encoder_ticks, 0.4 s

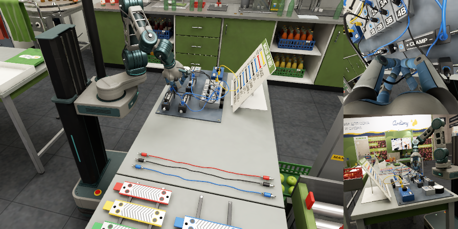R joints -48 101 -3 135 -47 53 144, 416 81 968, 21 45 -87, -90 -26 -35, 4, tips 0 -12 156, 12 0 155, 0 11 155, -11 0 155. Torso joints 568. Base. Camera 572 -1043 1584, -14 80 -59, 99 17 -1
1503,3195,2015,3583,1512,2652,3688,4,0,-12,156,12,0,155,0,11,155,-11,0,155,568,0,0,2048

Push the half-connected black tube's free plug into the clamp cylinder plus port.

1470,3119,1958,3499,1562,2748,3745,0,0,-4,152,0,0,149,0,-1,149,1,0,149,568,0,0,2048
